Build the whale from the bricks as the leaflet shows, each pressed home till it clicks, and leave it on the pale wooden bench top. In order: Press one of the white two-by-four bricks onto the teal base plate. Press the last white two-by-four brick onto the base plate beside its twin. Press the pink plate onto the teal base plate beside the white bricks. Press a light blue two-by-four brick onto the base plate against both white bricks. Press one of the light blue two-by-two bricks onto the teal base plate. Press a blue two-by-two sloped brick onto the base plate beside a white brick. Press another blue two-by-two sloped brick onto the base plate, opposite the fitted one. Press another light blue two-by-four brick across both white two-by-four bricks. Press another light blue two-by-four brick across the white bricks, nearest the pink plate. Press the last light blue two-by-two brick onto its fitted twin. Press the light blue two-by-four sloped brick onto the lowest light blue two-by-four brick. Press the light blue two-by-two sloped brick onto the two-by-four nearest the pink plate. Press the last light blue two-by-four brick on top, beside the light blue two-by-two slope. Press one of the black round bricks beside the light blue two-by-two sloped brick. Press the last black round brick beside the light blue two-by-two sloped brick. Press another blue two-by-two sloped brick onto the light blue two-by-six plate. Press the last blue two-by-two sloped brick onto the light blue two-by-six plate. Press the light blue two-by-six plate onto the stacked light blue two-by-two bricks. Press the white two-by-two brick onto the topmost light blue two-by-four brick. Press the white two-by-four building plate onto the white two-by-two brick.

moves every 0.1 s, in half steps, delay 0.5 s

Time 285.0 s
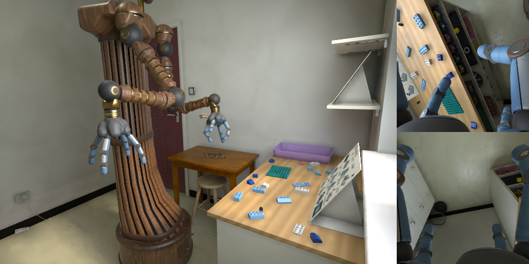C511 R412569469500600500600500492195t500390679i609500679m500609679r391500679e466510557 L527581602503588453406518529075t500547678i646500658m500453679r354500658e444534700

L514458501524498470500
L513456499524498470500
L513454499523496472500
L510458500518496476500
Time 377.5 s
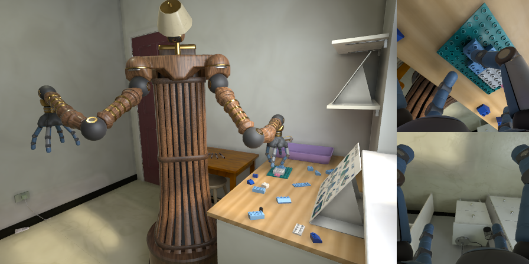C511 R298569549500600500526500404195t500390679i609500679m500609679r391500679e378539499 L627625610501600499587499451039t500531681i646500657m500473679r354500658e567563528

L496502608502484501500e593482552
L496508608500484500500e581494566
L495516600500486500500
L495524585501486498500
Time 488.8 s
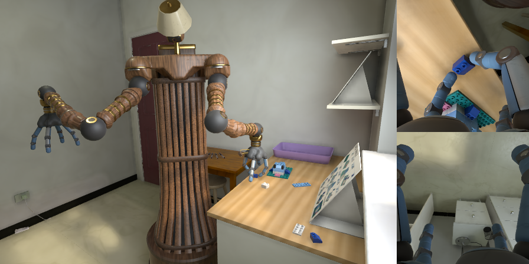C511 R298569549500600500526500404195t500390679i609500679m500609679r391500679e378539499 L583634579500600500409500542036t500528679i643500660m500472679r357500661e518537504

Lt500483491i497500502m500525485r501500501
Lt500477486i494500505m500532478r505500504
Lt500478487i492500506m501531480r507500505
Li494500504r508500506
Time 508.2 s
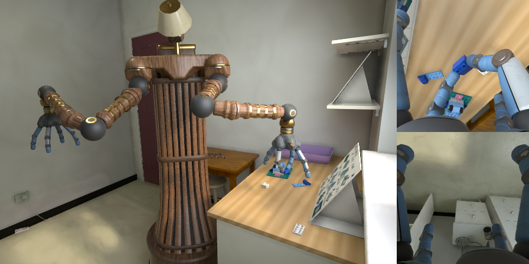C511 R298569549500600500526500404195t500390679i609500679m500609679r391500679e378539499 L606603516499600500424500435025t500522677i615500677m500478678r384500676e506519500

L542524538500462500500
L541526539500462500500
L538530540500464500500
L532536541500464500500
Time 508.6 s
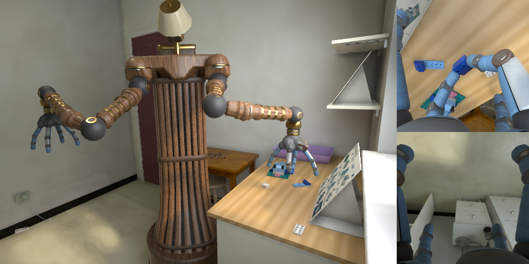C511 R298569549500600500526500404195t500390679i609500679m500609679r391500679e378540499 L617607524500600500446500416025t500522677i615500677m500478678r384500676e519519498

L530540541500464497500
L525544540500464497500e537514507
L520548537500468500500e537514507
L515550530500474500500e530520509
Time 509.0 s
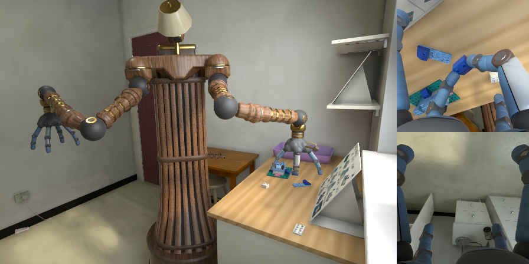C511 R298569549500600500526500404195t500390679i609500679m500609679r391500679e378540499 L626613532499600500473500404025t500522677i615500677m500478678r384500676e531521498

L508544523500482500500
L504532515500490500500
L503516507
hold
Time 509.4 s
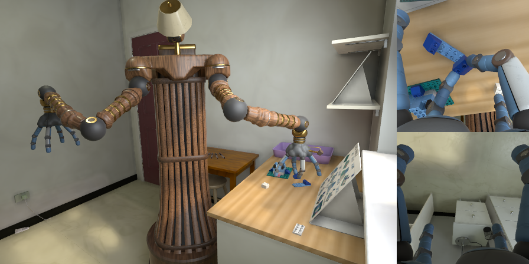C511 R298569549500600500526500404195t500390679i609500679m500609679r391500679e378540499 L631623540500600500499500400025t500522677i615500677m500478678r384500676e541525500

hold
hold
L499502504500498500500
L499506504500496500500
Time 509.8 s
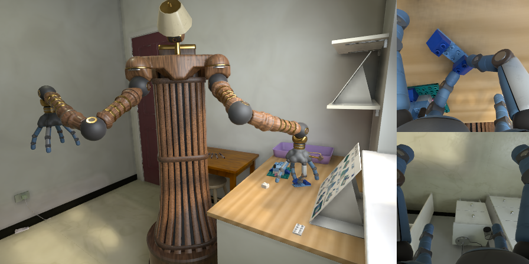C511 R298569549500600500526500404195t500390679i609500679m500609679r391500679e378540499 L633631543500600500509500400025t500522677i615500677m500478678r384500676e544528501

L499506504
L500506503
L502508501
L502508501
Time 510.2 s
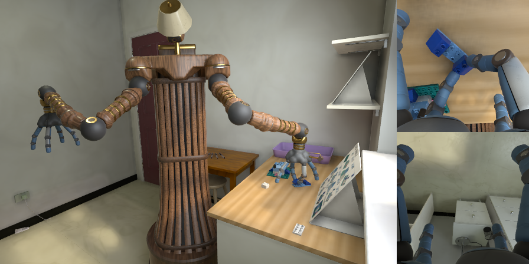C511 R298569549500600500526500404195t500390679i609500679m500609679r391500679e378540499 L633631544500600500510500400025t500522677i615500677m500478678r384500676e544528501

L502512501
L502512501
L499514502
L499514502
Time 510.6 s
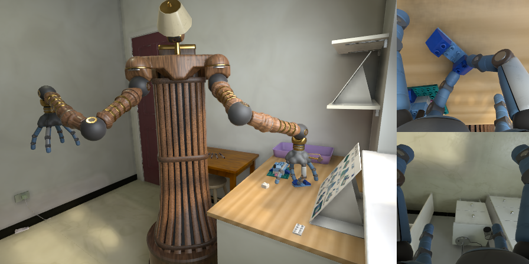C511 R298569549500600500526500404195t500390679i609500679m500609679r391500679e378539499 L633632544500600500510500401025t500522677i615500677m500477678r384500676e544529502

L502514501
L502514501500500500500
hold
hold
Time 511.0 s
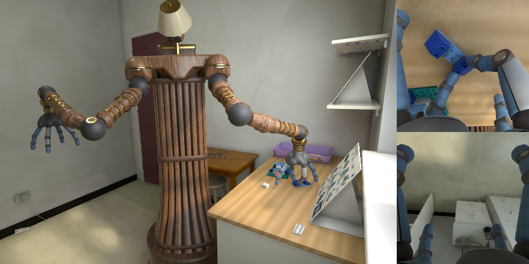C511 R298569549500600500526500404195t500390679i609500679m500609679r391500679e378540499 L632633544500600500511500401025t500522677i615500677m500478677r384500676e544530502

L500508503t500489495m500517492
L500504503t500501500m500501500
L502502501m500499500
L502500501t500501500m500499500
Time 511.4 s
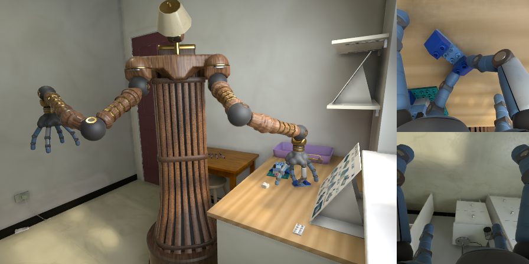C511 R298569549500600500526500404195t500390679i609500679m500609679r391500679e378540499 L633633544500600500511500401025t500522677i615500677m500477677r384500676e544530502

L502498501t500501500m500498500
L502496501t500502500m500498500
L503486502t500506500i513500494m500495500r488500494
L505478504t500506501i517500491m500494501r483500491
L515476506t500505501i517500490r483500490
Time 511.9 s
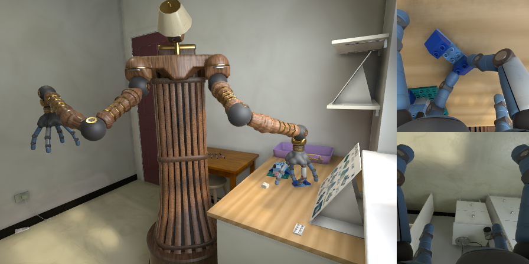C511 R298569548500600500526500404195t500390679i609500679m500609679r391500679e378540499 L633633544500600500511500401029t500524677i615500677m500475678r384500676e544530502

L527478510i516500489r484500489
L527484510i514500490r487500490
L520492507i511500492r490500492e519492501
L512496504i506500495r494500495
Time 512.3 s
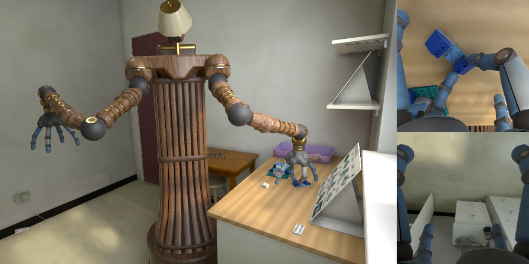C511 R298569548500600500526500404195t500390679i609500679m500609679r391500679e378539499 L633631544500600500510500401036t500528678i622500674m500472678r378500674e544528501

hold
hold
L499500502i502500498r499500499
hold
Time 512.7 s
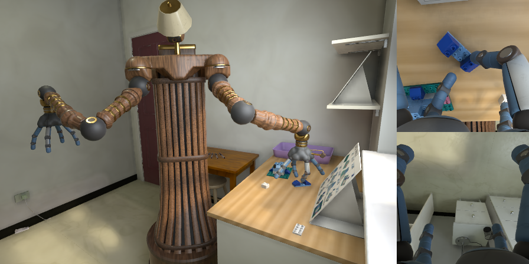C511 R298569549500600500526500404195t500390679i609500679m500609679r391500679e378539499 L638627545500600500511500401043t500531678i644500660m500469679r358500660e549527502

hold
Li503500497
L500502500
hold
